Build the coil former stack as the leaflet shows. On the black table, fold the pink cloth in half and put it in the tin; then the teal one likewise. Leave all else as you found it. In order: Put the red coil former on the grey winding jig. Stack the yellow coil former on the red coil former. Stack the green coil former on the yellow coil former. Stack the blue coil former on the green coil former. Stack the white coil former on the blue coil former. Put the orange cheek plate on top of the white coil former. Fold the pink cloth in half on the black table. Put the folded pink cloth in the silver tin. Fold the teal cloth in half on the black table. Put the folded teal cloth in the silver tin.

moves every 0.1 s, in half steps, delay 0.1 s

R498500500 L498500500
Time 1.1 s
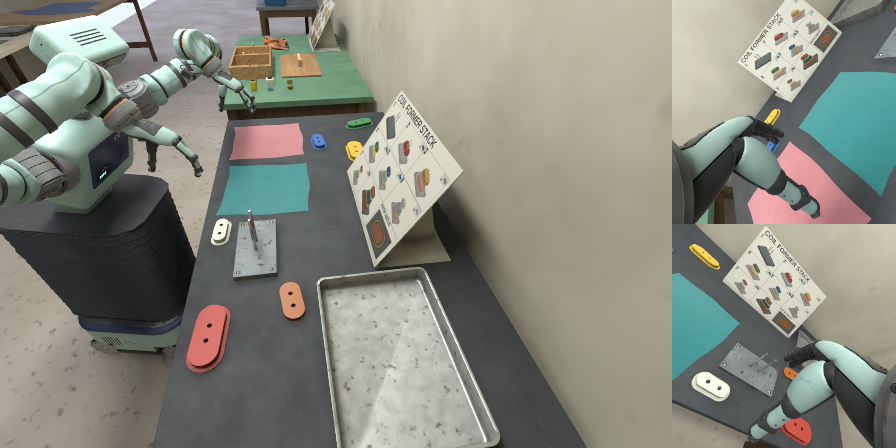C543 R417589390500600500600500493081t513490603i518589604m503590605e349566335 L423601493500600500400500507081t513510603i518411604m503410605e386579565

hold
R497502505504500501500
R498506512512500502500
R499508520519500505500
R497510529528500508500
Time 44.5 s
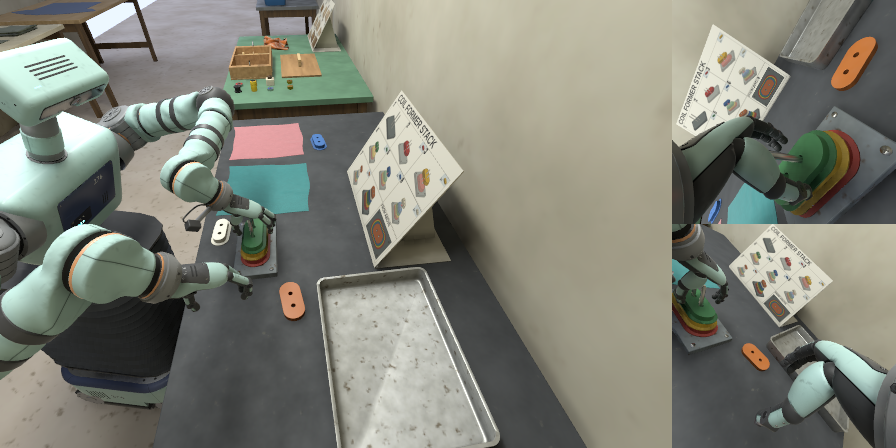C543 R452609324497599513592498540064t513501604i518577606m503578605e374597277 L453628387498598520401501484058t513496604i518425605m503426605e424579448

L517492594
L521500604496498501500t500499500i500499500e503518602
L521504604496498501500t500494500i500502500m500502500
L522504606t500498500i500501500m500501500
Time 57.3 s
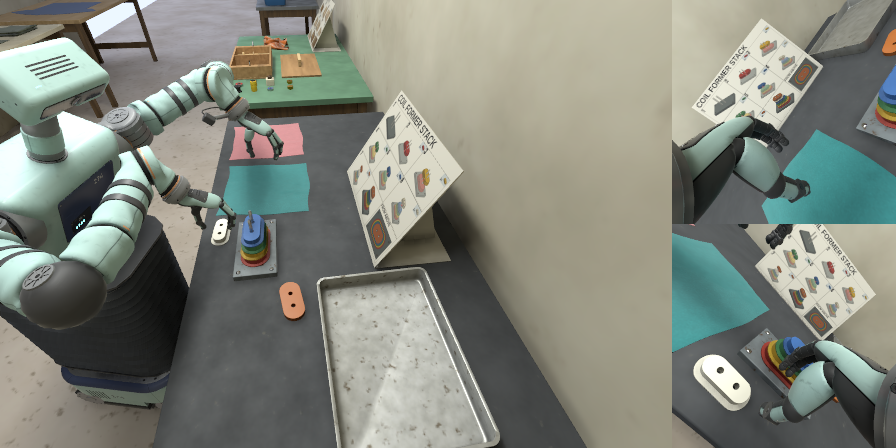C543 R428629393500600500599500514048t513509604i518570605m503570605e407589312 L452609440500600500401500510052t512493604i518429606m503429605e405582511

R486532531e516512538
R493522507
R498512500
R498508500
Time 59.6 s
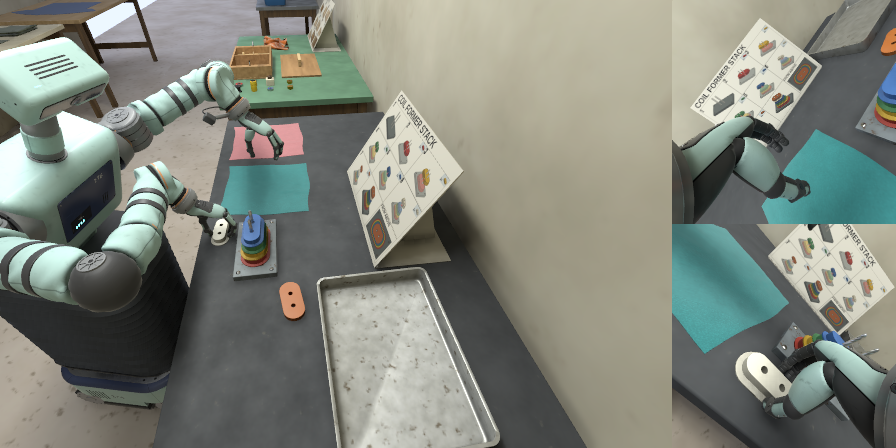C543 R425643399500600500599500511033t513516604i518561605m503562605e413596323 L452609440500600500401500511052t512493604i518429606m503429605e405582511

Rt500499500m500501500
Rt500504500i500498500m500498500
Rt501515497i500491498m500494499
Rt502525493i499485495m500491497
Rt502528492i499483495m500490497
R498502498
R498492498t503528491
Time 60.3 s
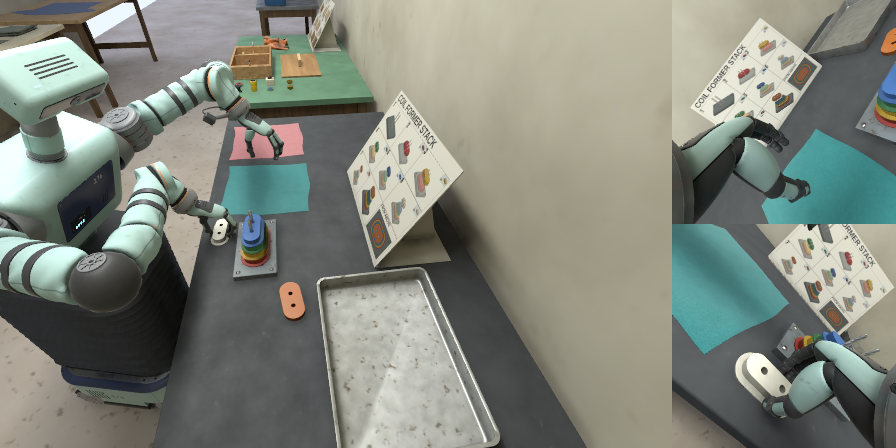C543 R425644399500600500599500511032t512516605i517559605m503561605e413596323 L452609440500600500401500511052t512493604i518429606m503429605e405582511

R498480498
R498456498i500483494
R500436498e493458497
R509422494e490458490
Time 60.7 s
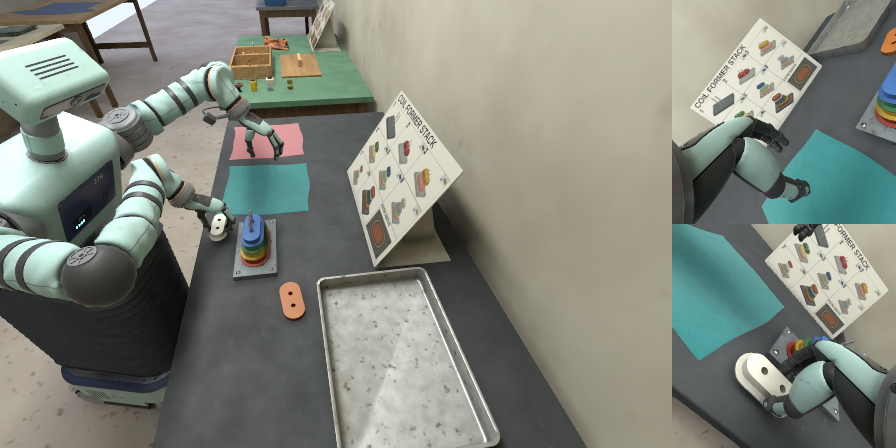C543 R425637399500600500599500511031t512516605i517559606m503562606e412592322 L452609440500600500401500511052t512493604i518429606m503429605e405582511

R522416487e487460484
R536420478500498500500
R551430471500496500500
R562444465500496498500
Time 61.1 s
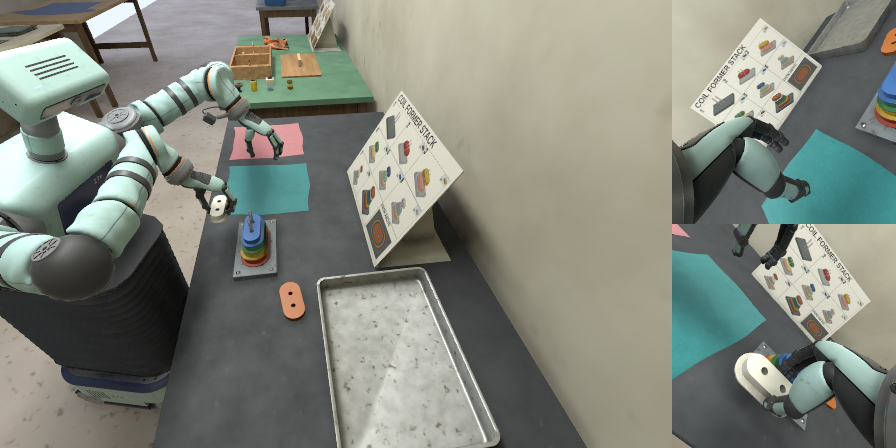C543 R432619396500600500599500512031t512516605i518559605m503562606e409583319 L452609440500600500401500511052t512493604i518429606m503429605e405582511

R568458462500496498500
R566474462500496500500
R560488465
R540496475502498498500
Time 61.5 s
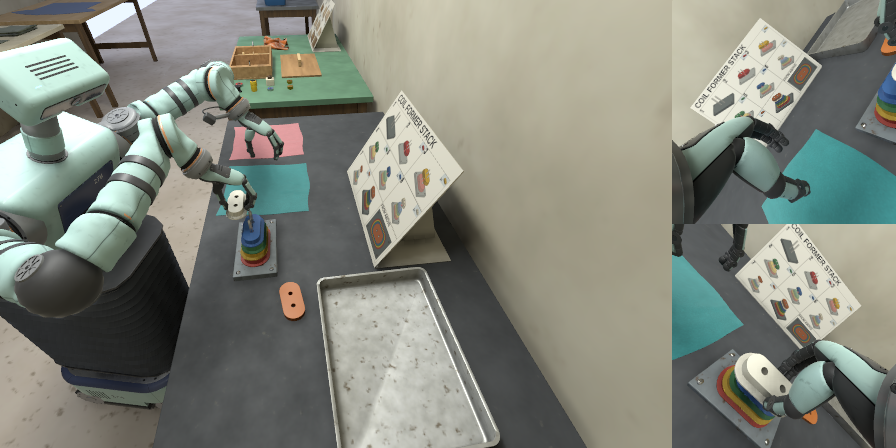C543 R447611388499600500599501515031t512516605i518559605m503562606e407585314 L452609440500600500401500511052t512493604i518429606m503429605e405582511

R520498488
R509500494
R504500497
hold
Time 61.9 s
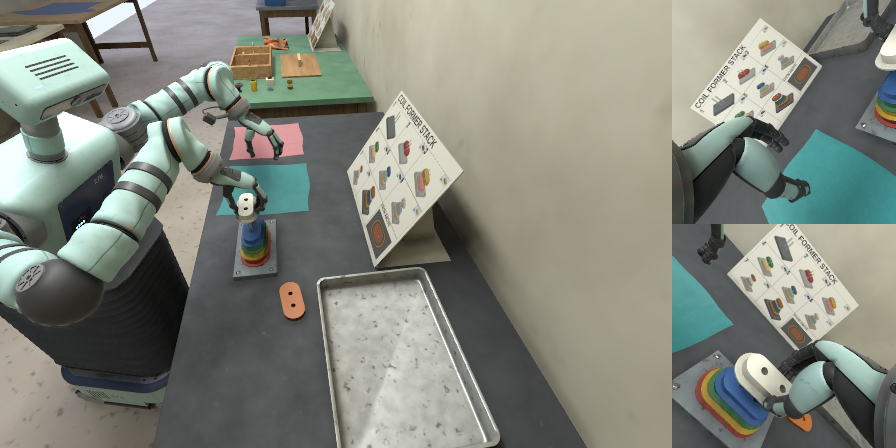C543 R451611385500600501599500516031t512516605i518559605m503562606e407588312 L452609440500600500401500511052t512493604i518429606m503429605e405582511

R500500500
hold
hold
hold
R496508499498502498500
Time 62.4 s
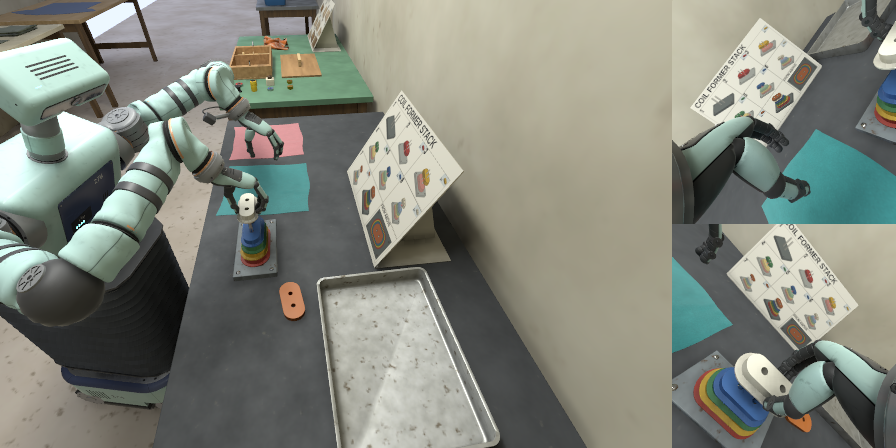C543 R452611385500600501599500516031t512516605i518559605m503562606e407588312 L452609440500600500401500511052t512493604i518429606m503429605e405582511

R496516499497504496500e502512500
R498520498e504518501
R498520498500502498500
R498522498
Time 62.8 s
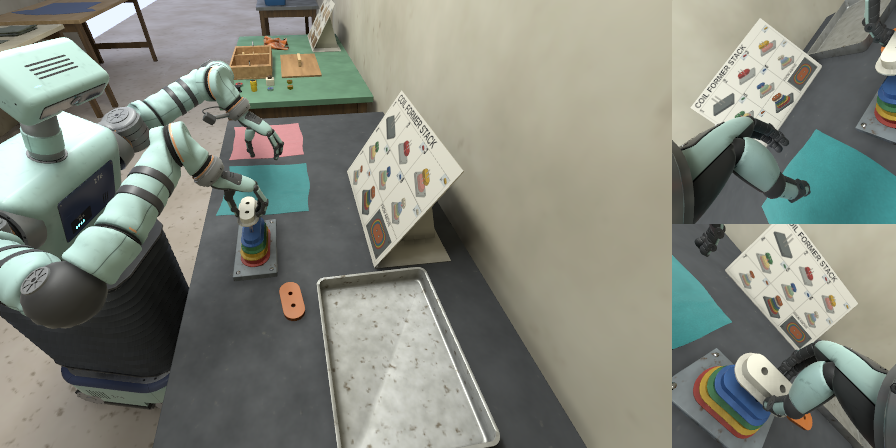C543 R452613385502600499599498514031t512516605i518559605m503562606e407590312 L452609440500600500401500511052t512493604i518429606m503429605e405582511

R498520500
R498526500
R498532500
R498528498
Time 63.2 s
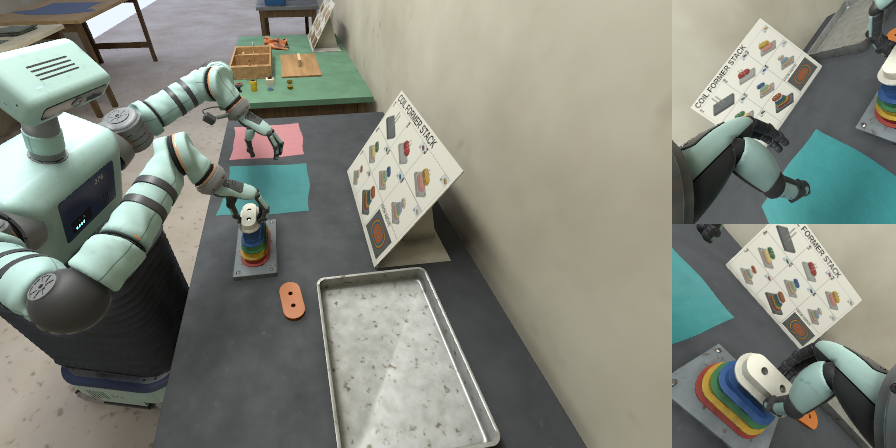C543 R452619385502600499599498514031t512516605i518559605m503562606e408593311 L452609440500600500401500511052t512493604i518429606m503429605e405582511

R498520498t503526492
R498512500t502519495i500489497m500494498
R498506500t502505499i500500499m500501499
Rt501495500i500508500m500506500
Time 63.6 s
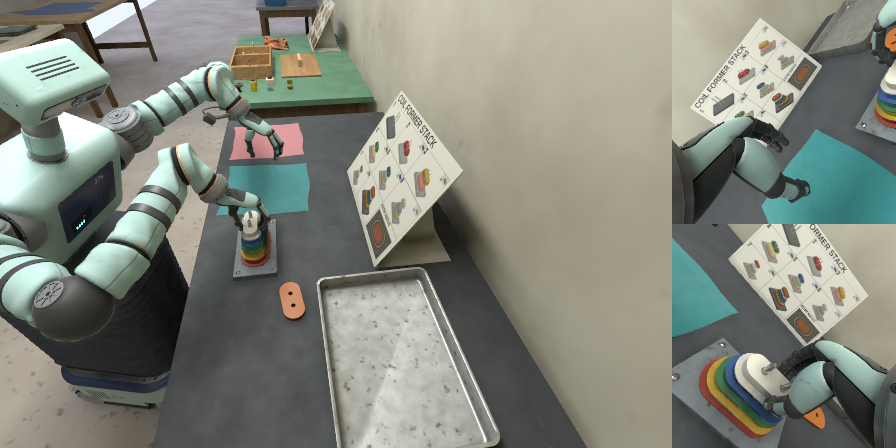C543 R452623385502600499599498514031t511516605i518559605m503562606e408596311 L452609440500600500401500511052t512493604i518429606m503429605e405582511

Rt501493500i500509500m500507500
Rt501492500i500509500
Rt501492500i500504500m500502500
Ri500501500
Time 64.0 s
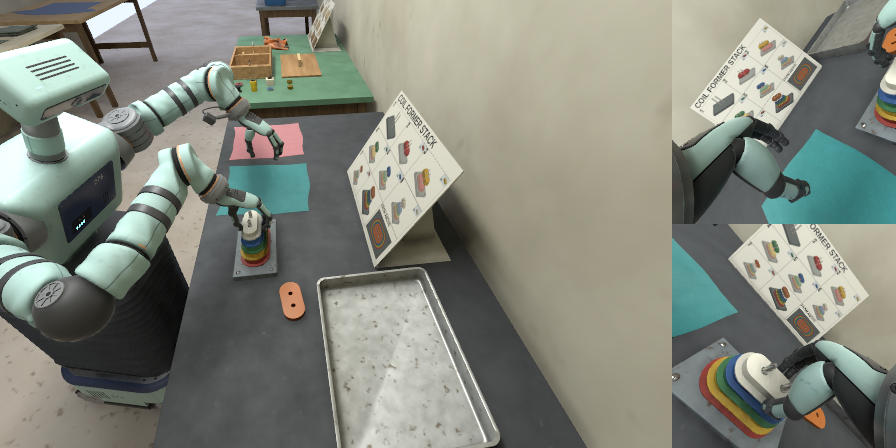C543 R452624385502600499599498514043t512512604i518567605m503568606e408596311 L452609440500600500401500511052t512493604i518429606m503429605e405582511

R498494498t501498500 L496492499
R498484500t500501500 L496482499
R506474491498500500500t500502500 L498468500
R519470472496496499500 L500450500
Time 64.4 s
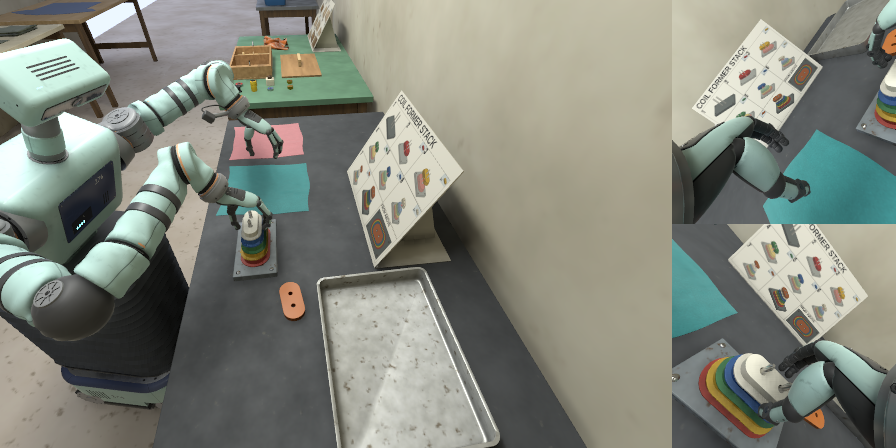C543 R452622385502600499599498514048t513508604i518569605m503568606e408595311 L452607440500600500401500511052t512493604i518429606m503429605e405581511

R533480450494492499500 L498450498
R545500433492490500500 L497462496
R552520426492490500500t500495500i500506500m500506500 L498478498
R552532426491490498500t500492500i500508500m500508500 L498490500
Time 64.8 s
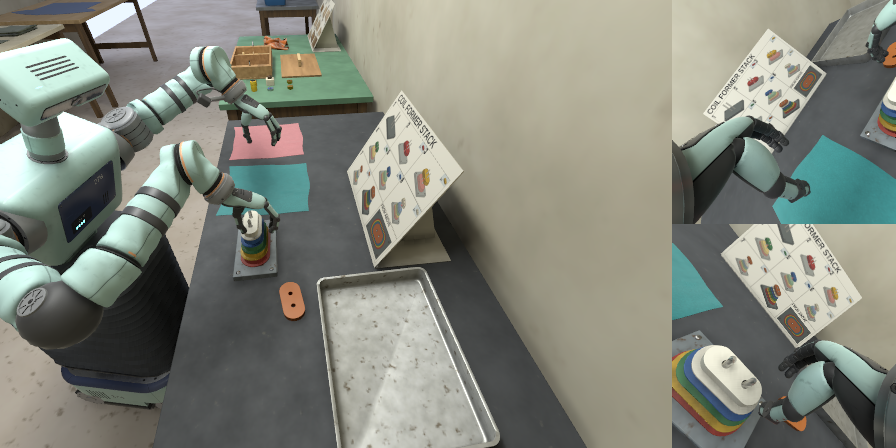C543 R459618375502600495598499519046t513509604i518568605m503568606e406595307 L452598439500600500401500511052t512493604i518429606m503429605e405577509

R551538428491490498500 L498498500
R551540428491490498500t500496500
R544542436491492498500
R535548450493492497500
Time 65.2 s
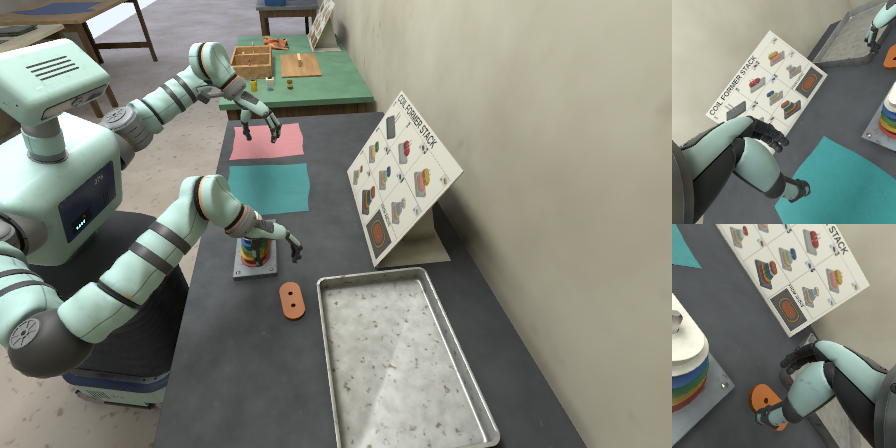C543 R471626358503599489596500526061t513502604i518576605m503576606e402603301 L452596440500600500401500511052t512493604i518429606m503429605e405577509

R522546469
R509532486498498498500
R501516496
R498508500
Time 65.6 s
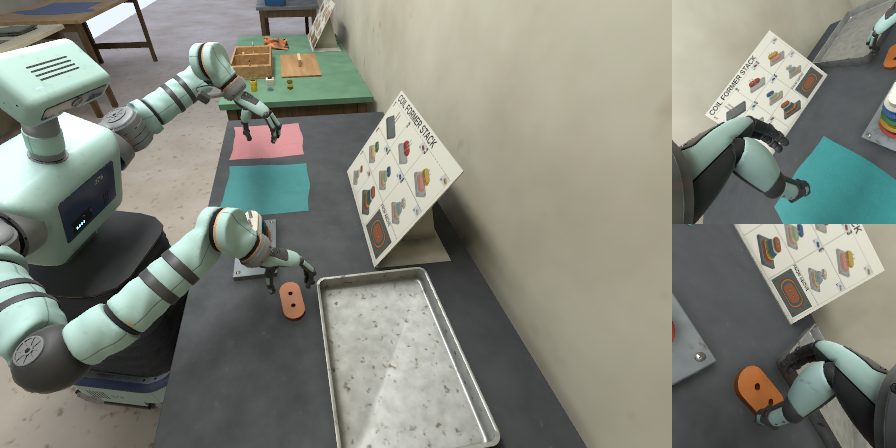C543 R477636350504599486595500530062t513502604i518576605m503576606e401609299 L452597439500600500401500511052t512493604i518429606m503429605e405577509

R496506501
R498504500
hold
hold
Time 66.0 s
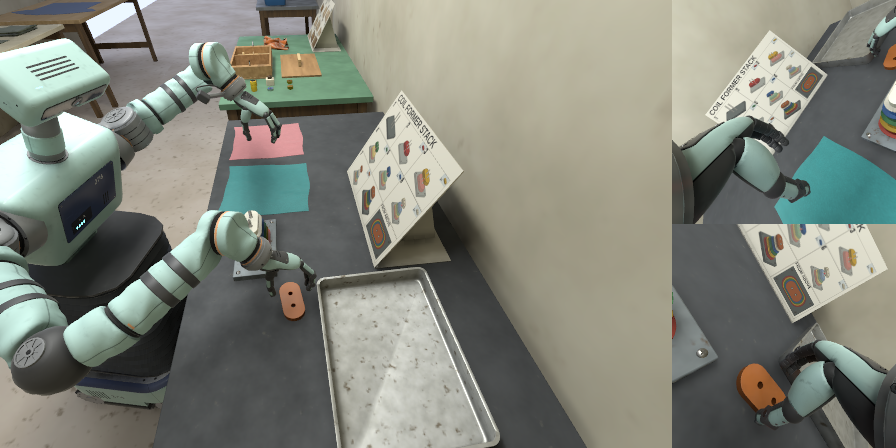C543 R477637350505599486595500530062t513502604i518576605m503576606e400610299 L452597439500600500401500511052t512493604i518429606m503429605e405577509

hold
R496512501
R498524500500502500500t500503500i500497500m500497500
R498528498t500506500i500495500m500495500
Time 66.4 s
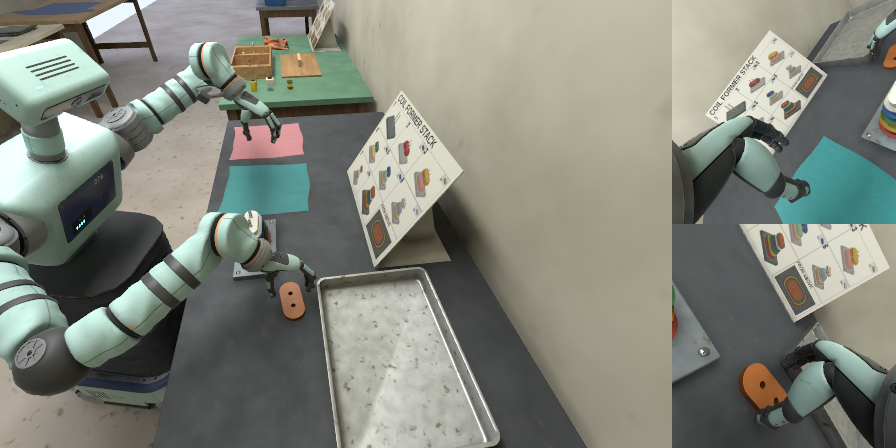C543 R477639350505599486595500530062t513502604i518576605m503576606e400610299 L452597439500600500401500511052t512493604i518429606m503429605e405577509

R498524498i500495500
R498516498t500505500i500495500m500495500
R498510500t500505500i500495500m500495500
R498506500t500505500i500495500m500495500
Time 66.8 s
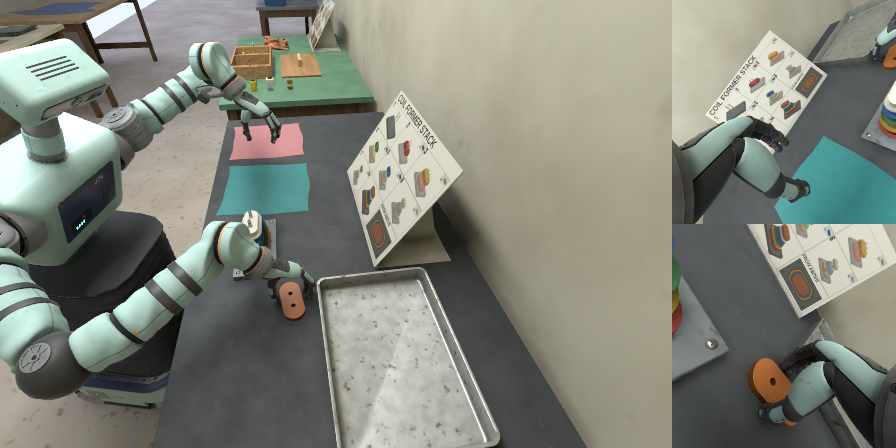C543 R477643350505599486596500529050t513508604i518570605m503570606e400613299 L452597439500600500401500511052t512493604i518429606m503429605e405577509

Rt500505500i500495500m500495500
Ri500495500m500494500
Rt500499500i500495500m500499500
Ri500495500
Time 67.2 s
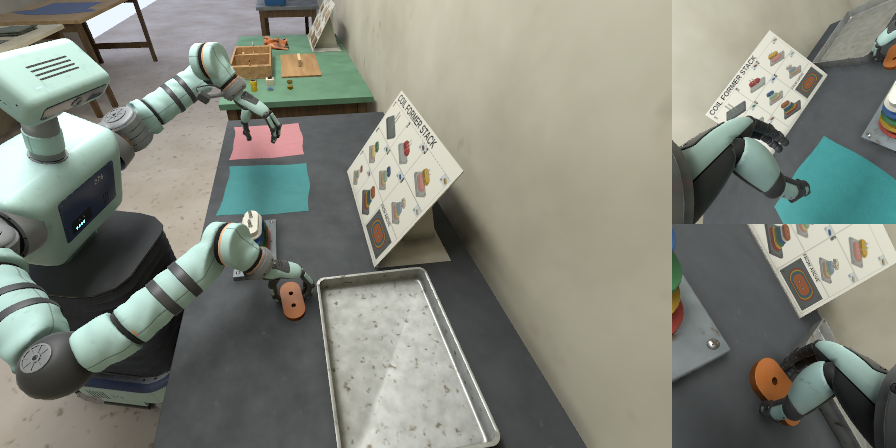C543 R477644350505599486596500529044t513511605i518568605m503566606e400613299 L452597440500600500401500511052t512493604i518429606m503429605e405577509

Ri500495500
Ri500495500
Ri500495500
Ri500499500m500499500
R498490498t500511499i500493499m500496499
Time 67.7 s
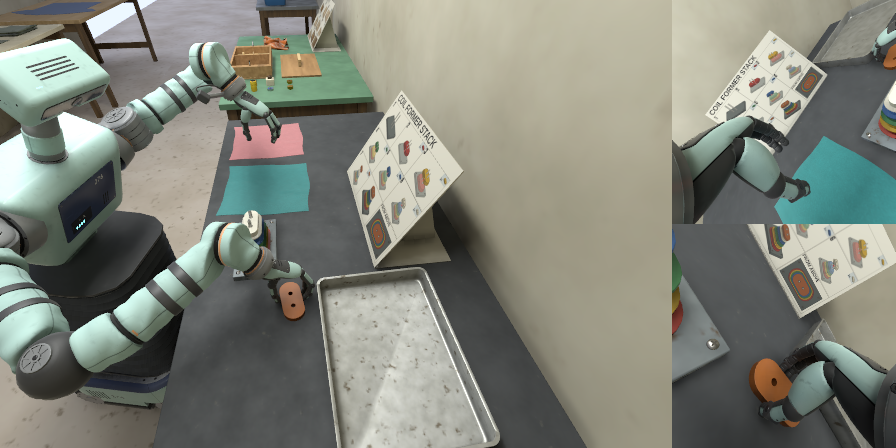C543 R477644350505599486596499529045t513509604i518566606m503567606e400613299 L452597440500600500401500511052t512493604i518429606m503429605e405577509

R496474503t501522497i500487498m500492498
R487448517500502500500t502529493i500482496m500490497
R474430534500504500500
R465424550500504500500t502528493i499481495m501488497
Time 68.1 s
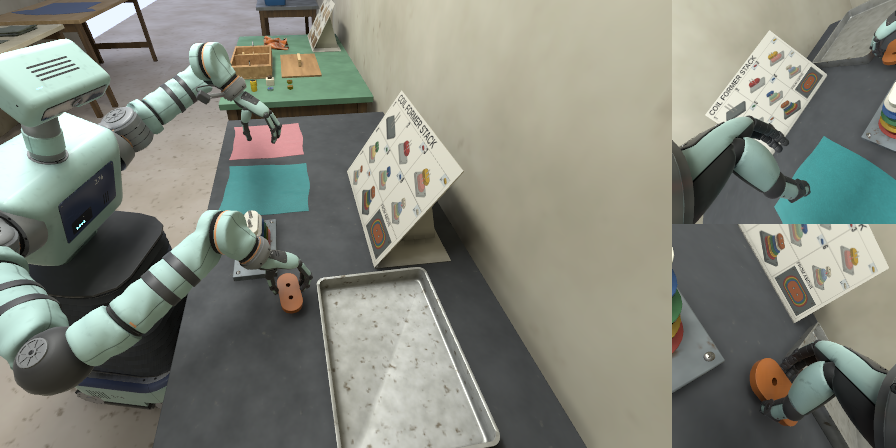C543 R475636352505599486596500528040t513512604i518565605m503565605e401610299 L452597439500600500401500511052t512493604i518429606m503429605e405577509

R461424559500506500500
R456426564500506500500
R453430569500506500500
R450442576502506500500
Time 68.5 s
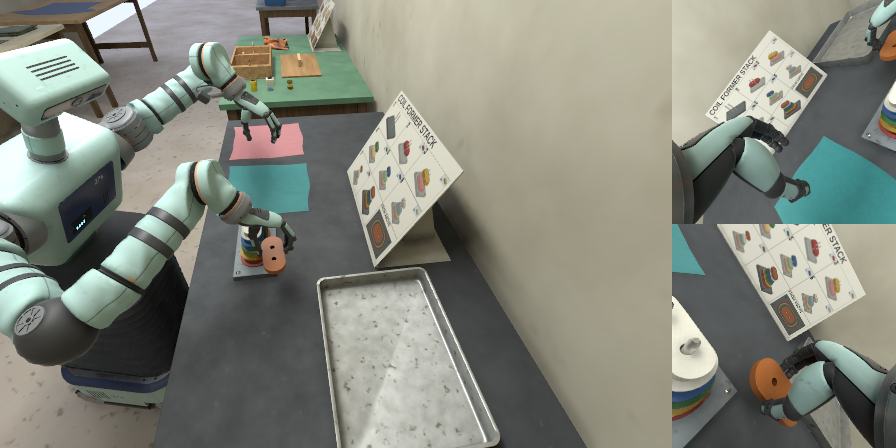C543 R466619366504599485597499524040t513512605i518564605m504565605e404599304 L452597439500600500401500511052t512493604i518429606m503429605e405577509

R447456578502506502500
R445474579500506502500
R450488574500506500500
R465496550502504500500
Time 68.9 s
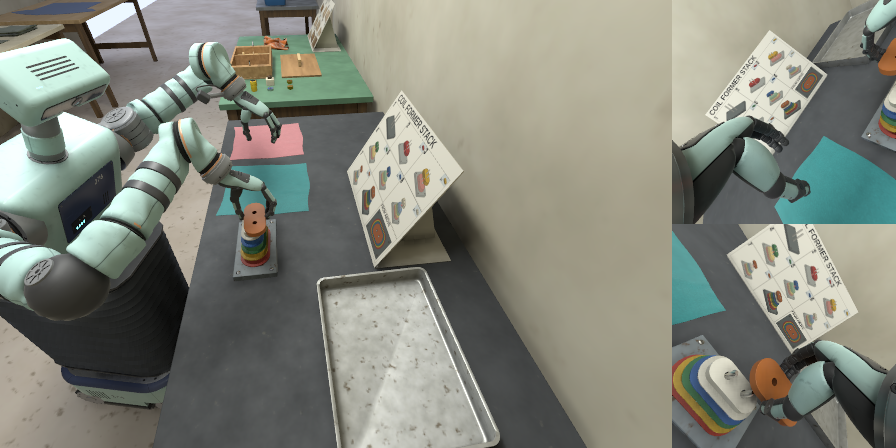C543 R455611383503599486598499519040t513512605i518564605m504565605e408588314 L452597440500600500401500511052t512493604i518429606m503429605e405577509

R481498526502502500500
R488500513t502525494i500484497m500491498
R493500507t501520496i500487498m500492498
R495500503
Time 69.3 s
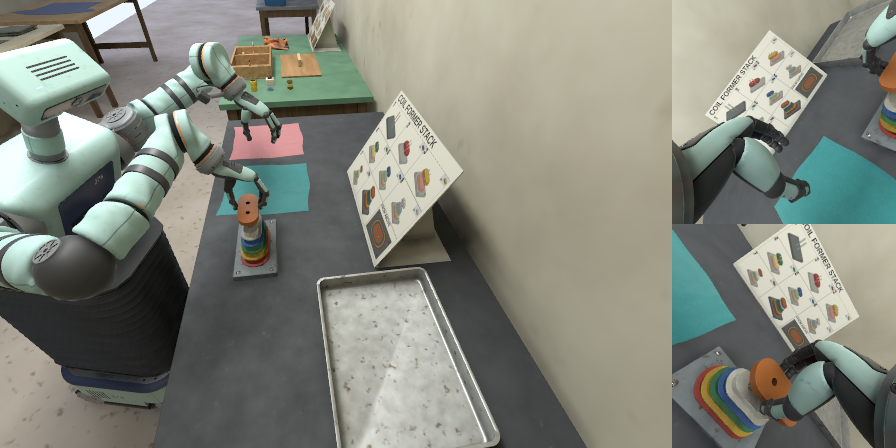C543 R451611389503599486598499518040t513512605i518564605m504565605e409584319 L452597439500600500401500511052t512493604i518429606m503429605e405577509

R496500501
hold
hold
R498506500496502501500
R498512502492502500500
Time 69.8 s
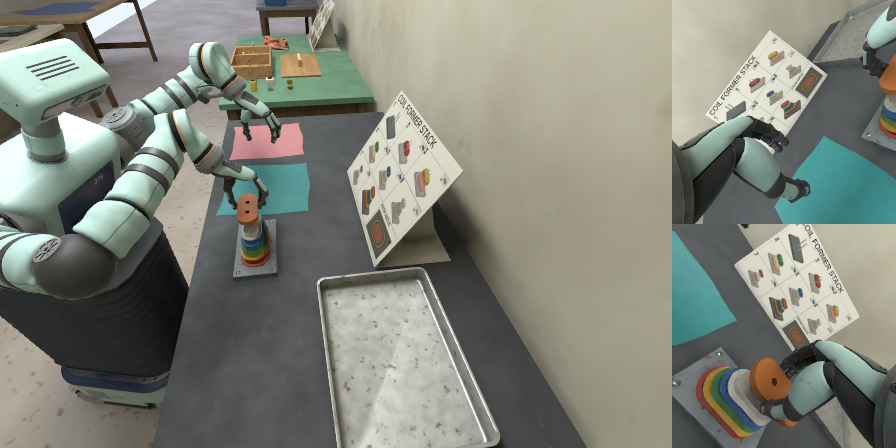C543 R451611389503599486598499518041t513511604i518564605m504565605e409584320 L452597440500600500401500511052t512493604i518429606m503429605e405577509

R498516502492502500500e507510513
R498520502494502499500
R498522500
R496522501
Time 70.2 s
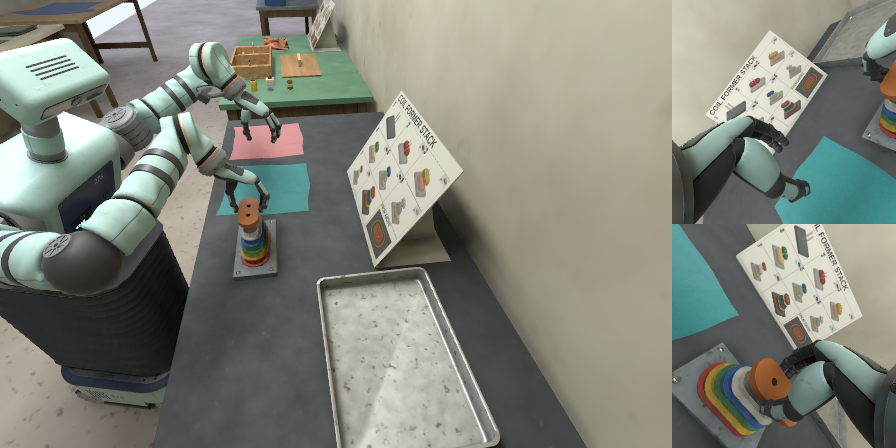C543 R451615390503598481599500516041t513511604i518564605m504565605e411585322 L452597440500600500401500511052t512493604i518429606m503429605e405576509

R496520501
R498518500t502516498i499490498m500494499
R498512500t501505500i500497500m500498500
R498506500t500499500i500501500m500501500
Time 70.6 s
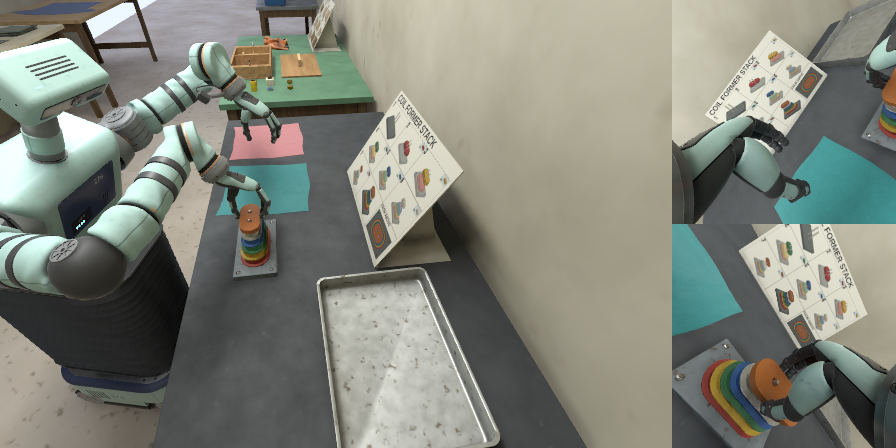C543 R451619390503598481599500516041t512511604i518564605m503565605e411587322 L452597439500600500401500511052t512493604i518429606m503429605e405576509

Rt500499500i500502500
Rt500499500i500502500m500502500
Rt501498500i500502500m500502500
Rt501495500i500506500m500506500
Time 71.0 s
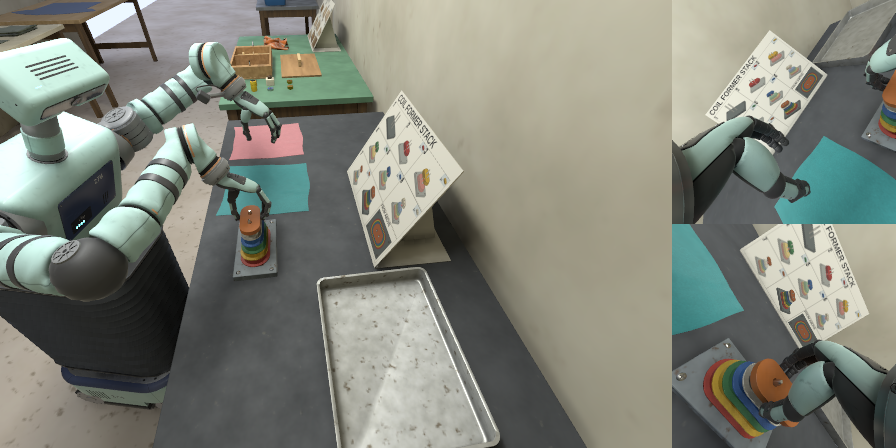C543 R451620390503598481599500516045t512509605i518566606m503566606e411588322 L452597440500600500401500511052t512493604i518429606m503429605e405576509

Rt500493500i500508500m500508500
Rt500495500
Rt500498500
R498498498 Li500499500m500499500
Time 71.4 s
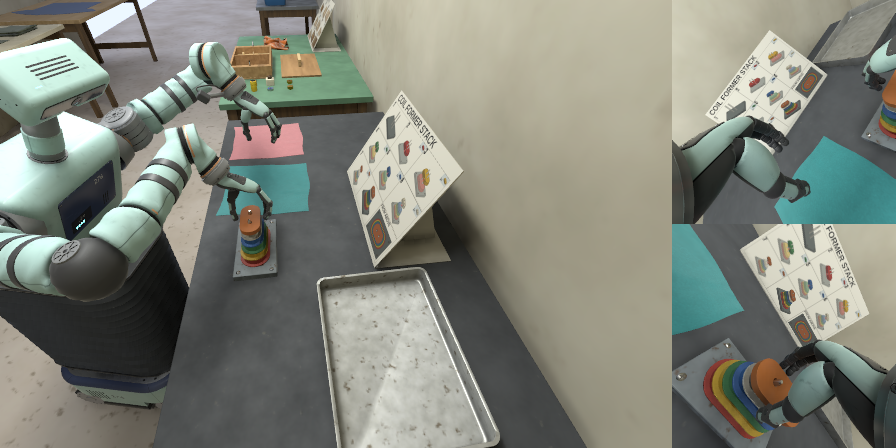C543 R451620390503598481599500516058t513503605i518574606m503574606e411588322 L452597440500600500401500511052t512493604i518429606m503429605e405576509

R498490498
R495478497
R485468489504506501500
R471464477511514502500 L496500499
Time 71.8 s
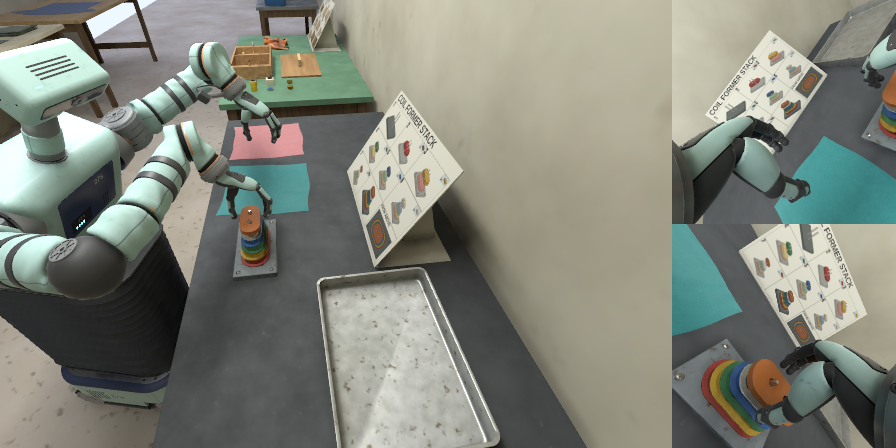C543 R451618389503598481599500516059t513503605i518575606m503575606e411586322 L452597440500600500401500511053t512493604i518428606m503428605e405576509

R458470464515520501500 L492506491
R450478455516524501500 L486514482
R450484455516524501500 L475526468
R455486460516522501500 L465536458
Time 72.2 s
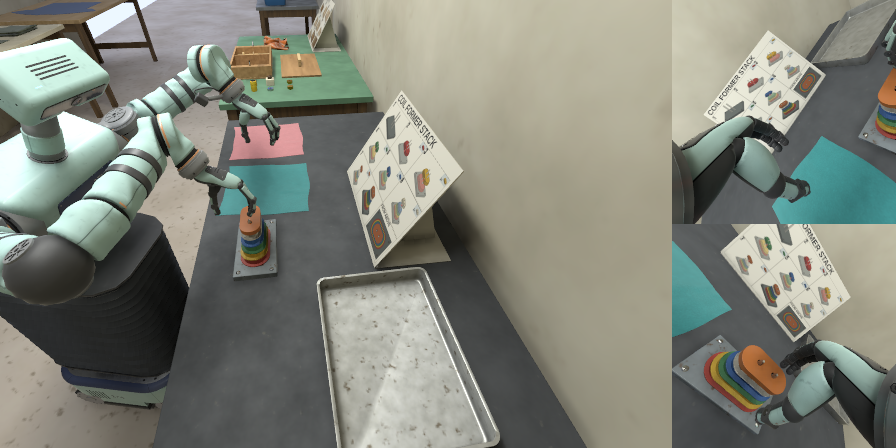C543 R443611383501600491600499502059t513503605i518575606m503575606e405579313 L451598438500600500401500511053t512493604i518428606m503428605e405577508

R466492472513516501500 L462540453
R478496482506510501500 L462540455
R490498492 L473530467
L481518479500500500500
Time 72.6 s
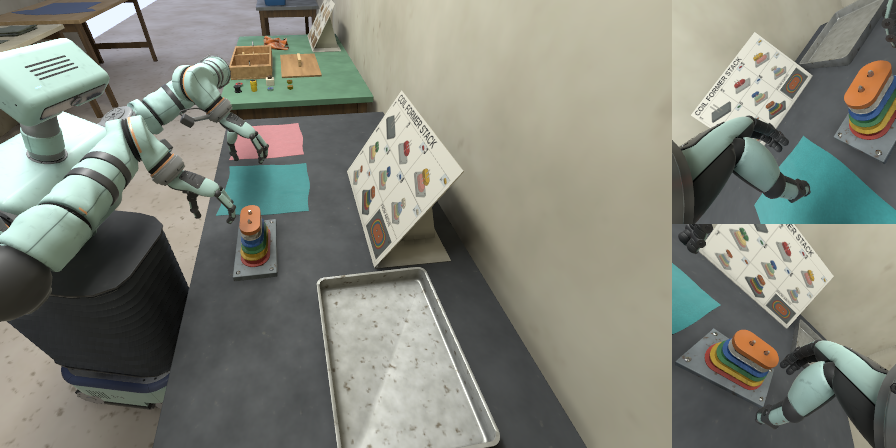C543 R435609377500600500599500490059t513503605i518575606m503575606e399575306 L443607428500600500401500510053t512493604i518428606m503428605e409576504

L490508490
hold
hold
hold
B499505502
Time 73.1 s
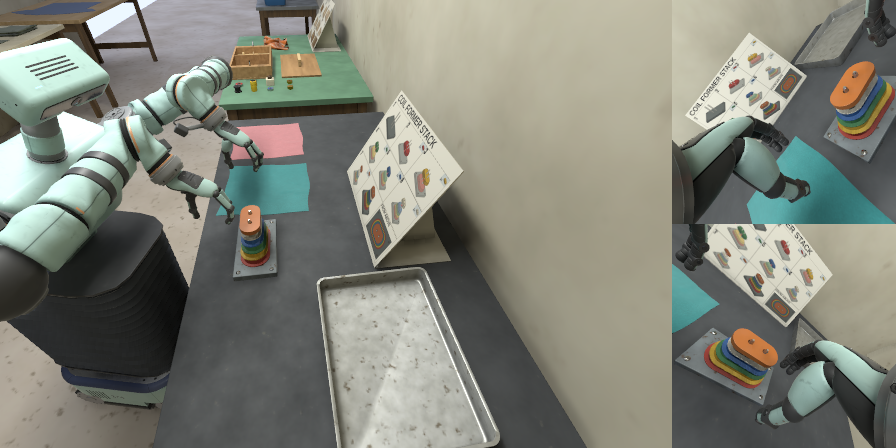C543 R435609376500600500599500490059t513503605i518575606m503575606e399574305 L441609425500600500401500510053t512493604i518428606m503428605e411576502

B497514505
B495524509
B493533513
B490541516
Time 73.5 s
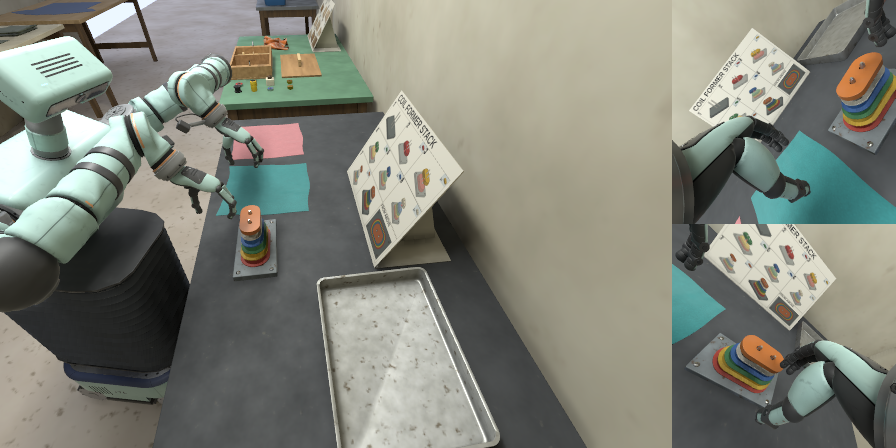C543 R435609383500600500600500491059t513503605i518575606m503575606e400574313 L440609432500600500400500509053t512493604i518428606m503428605e409576509

B489548518
B488554520
B486560523
B485563524
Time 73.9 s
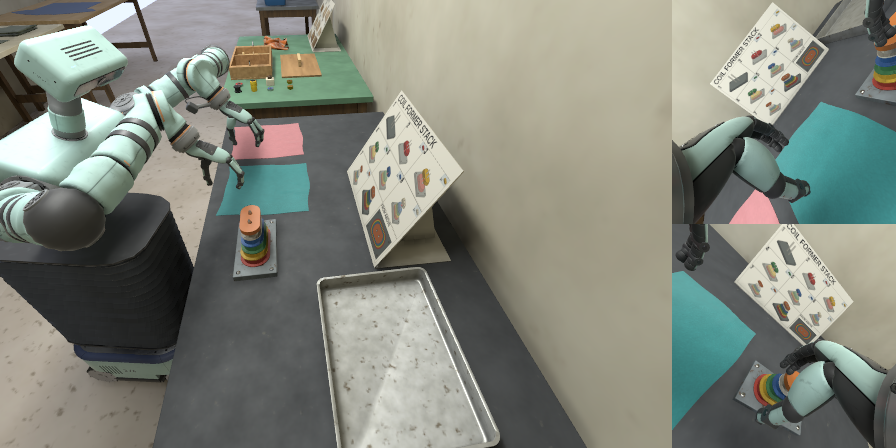C543 R433609412500600500600500497059t513503605i518575606m503575606e402574339 L436609461500600500400500504053t512493604i518428606m503428605e400576535

B485564525
B485564525
B485564524
B485562523
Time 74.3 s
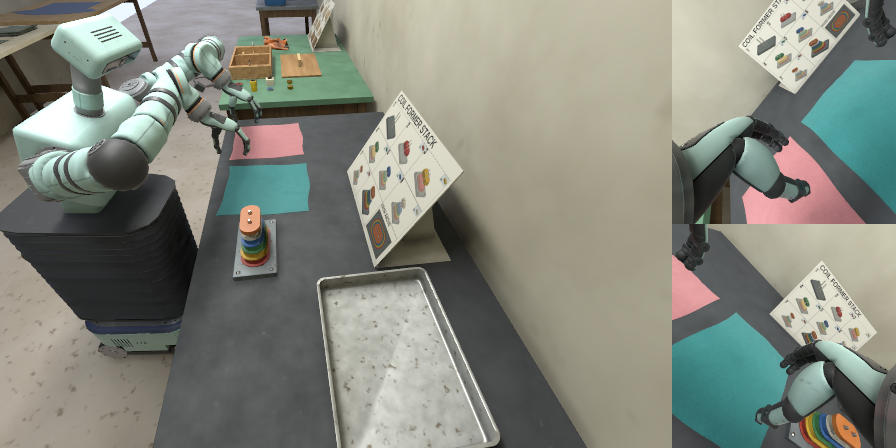C543 R428609450500600500600500504059t513503605i518575606m503575606e403574375 L427609499500600500400500496053t512493604i518428606m503428605e386576571

B486558522
B488552520
B490545518
B491537515
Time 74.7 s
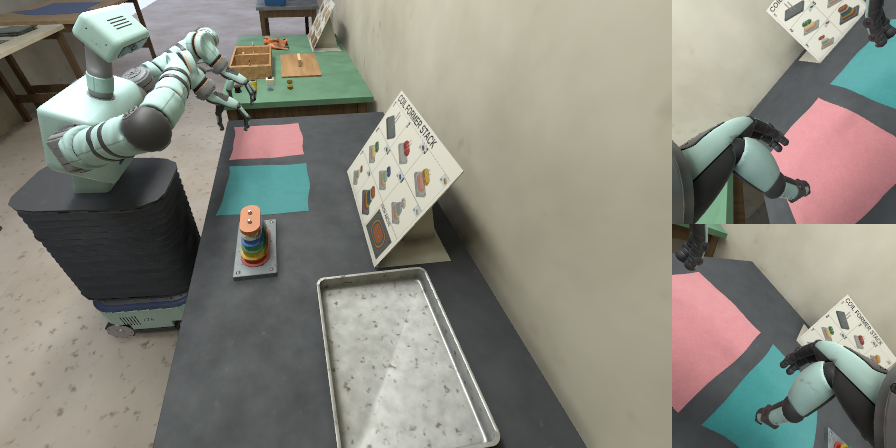C543 R421609485500600499599500511059t513503605i518575606m503575606e401574407 L417609534500600500401500489053t512493604i518428606m503428605e371576601

B493529511
B496520507
B498510504
hold
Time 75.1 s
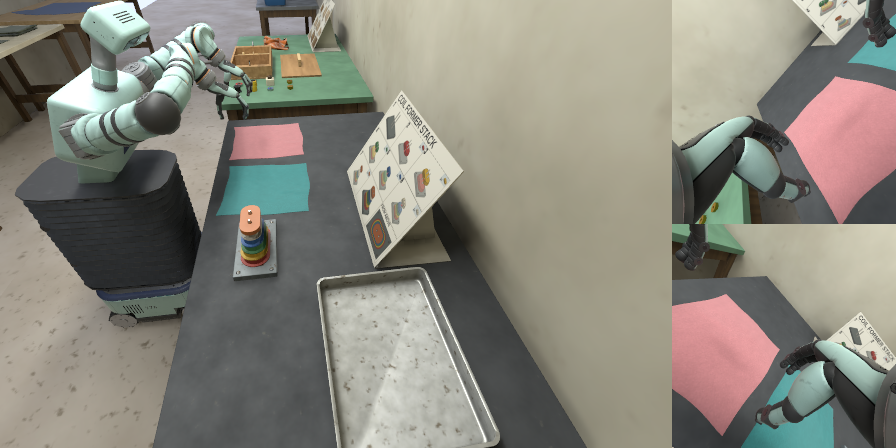C543 R417609502500600499599500514059t513503605i518575606m503575606e399574424 L410609551500600500401500486053t512493604i518428606m503428605e362576617

hold
hold
hold
hold
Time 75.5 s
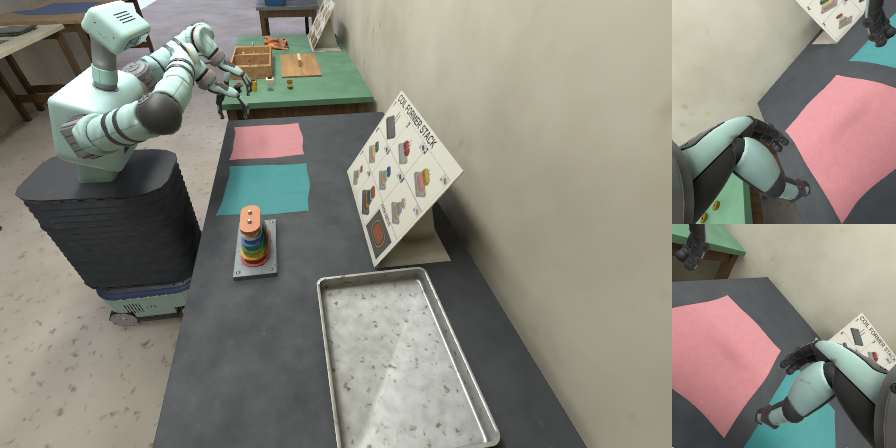C543 R417609502500600500599500515059t513503605i518575606m503575606e399574425 L410609551500600500401500485053t512493604i518428606m503428605e362576618

hold
R498502498m500499500 L498502498
R498510500t500501500 L498510500
R498522500t500508500i500496500m500497499 L496522502
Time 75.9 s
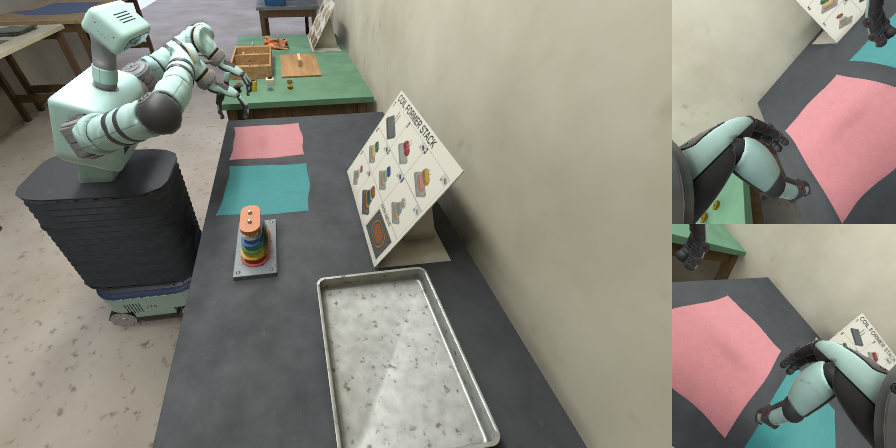C543 R417609502500600500599500515059t513503605i518575606m503575606e399575425 L410609551500600500401500485053t512493604i518428606m503428605e362576618

R498542502t500502500i500499500m500498500 L496542502
R496560502t500505500i500497500m500498500 L496560502
R498576502t501514499i500491500m500494500 L494576502
R498586502500498500500t500499500i500499500m500499500 L492586504
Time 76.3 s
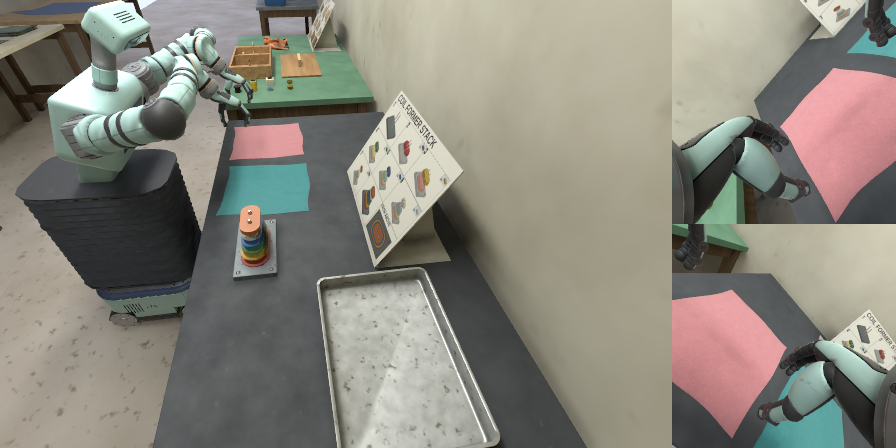C543 R416618503500600500599500515053t513507605i518573606m503572605e401579425 L410618552500600500401500485053t512493604i518428606m503428605e362581619

R496586502m500501500e516564503 L492586504500498500500
R496580502 L494578502
R498564502 L496564502
R496546500 L496546502
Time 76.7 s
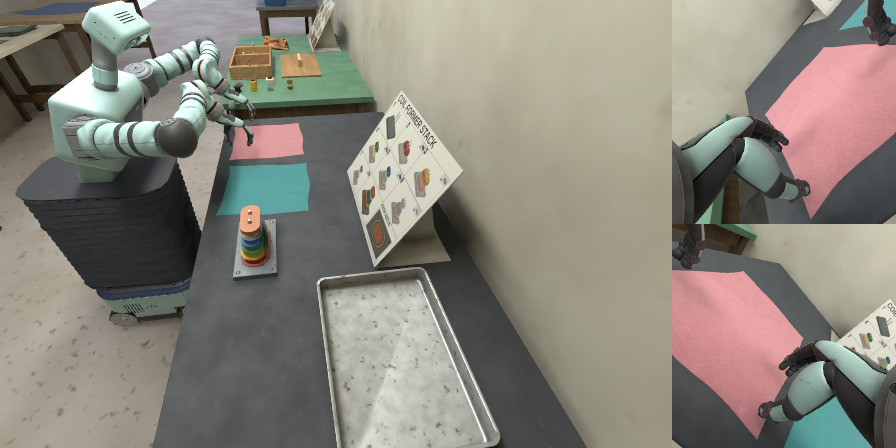C543 R416637503500600500599500516051t513508605i518571606m503572605e404592426 L409636552500600500401500485053t512493604i518428606m503428605e364590621

R496530500 L496530500
R498518500 L498520498
R500508500
hold
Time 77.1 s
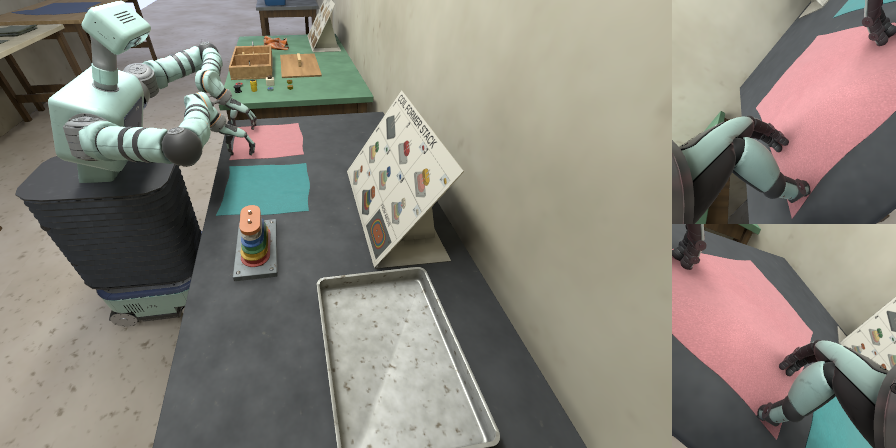C543 R416644504500600500599500516053t513506605i518571606m503572605e405596426 L408644553500600500401500484052t512493604i518428606m503428605e364595621

Ri500501500
Lt500501500i500500499
hold
L498504500t501501500
R500502498t500502500i500498500m500497501 L498502500t501497500i500503500m500503500
Rt500505500i500496500m500495500 Lt500495500i500506500m500505500
hold
Ri500496500m500495500 Lt500495500i500505500
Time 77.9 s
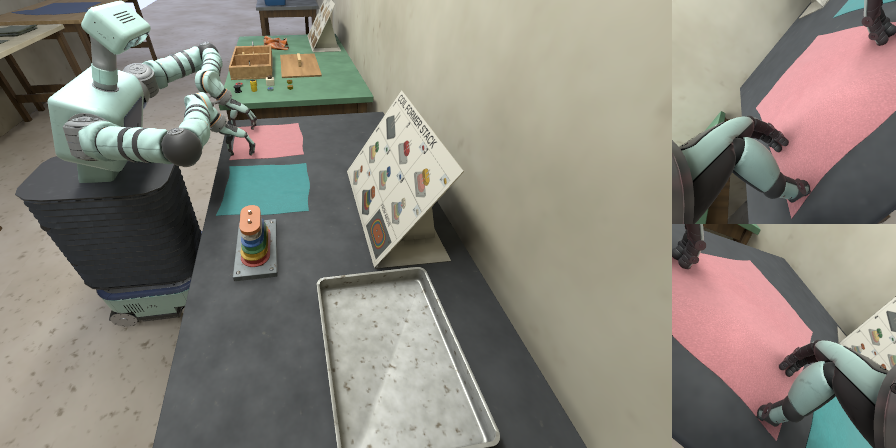C543 R416644504500600500599500516051t513507605i518570606m504571605e405597426 L408644553500600500401500485051t513493604i518431605m503428605e364595621

Rt500504500i500495500m500495500 Lt500495500i500505500m500505500
Rt500504500m500495500 Lt500495500
Rt500504500i500495500m500495500 Li500504500m500505500
Rt500504500i500494500m500495500 Lt500495500i500504500
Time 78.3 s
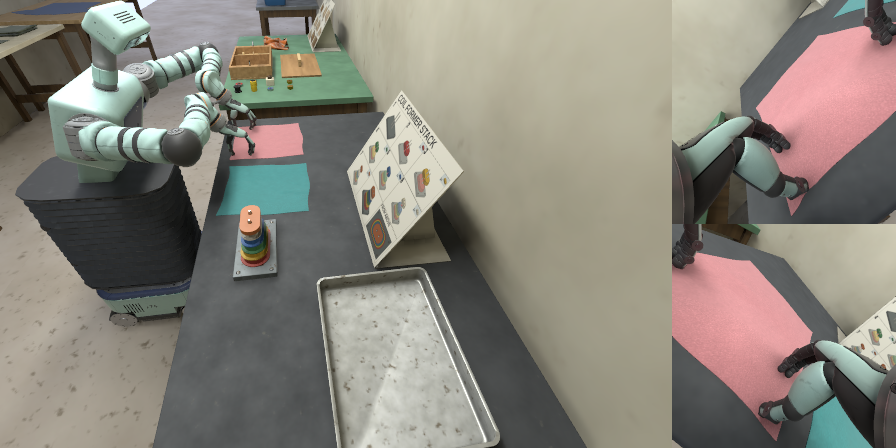C543 R416644503500600500599500516045t513509605i518565606m503568605e405597426 L408644553500600500401500485044t512490604i518437605m503430605e364595621

Rt500505500i500494500m500495500 Li500504500m500505500
Ri500493500m500494500 Lt500495500i500504500
Rt500505500i500493500m500494500 Li500504500m500505500
Rt500505500i500492500m500494500 Lt500495500i500504500m500505500
